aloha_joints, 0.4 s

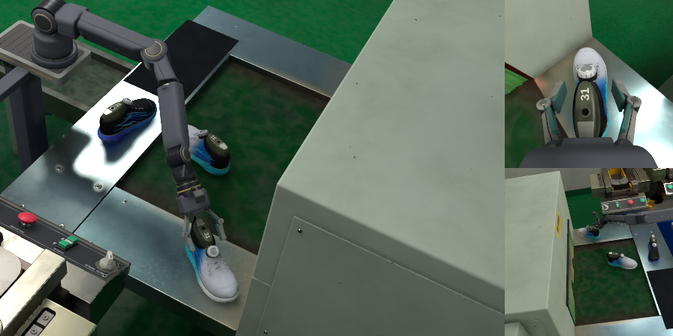R joints -8 88 -64 63 119 21 134, 781 -287 117, 67 -45 -59, -61 -79 -10, 72. Camera 1126 -1209 1474, -19 66 -73, 89 43 15
[-0.131, 1.532, -1.120, 1.092, 2.078, 0.373, 2.341, 0.75]

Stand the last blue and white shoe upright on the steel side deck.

[-0.317, 1.365, -1.076, 1.365, 1.980, 0.265, 2.485, 0.83]
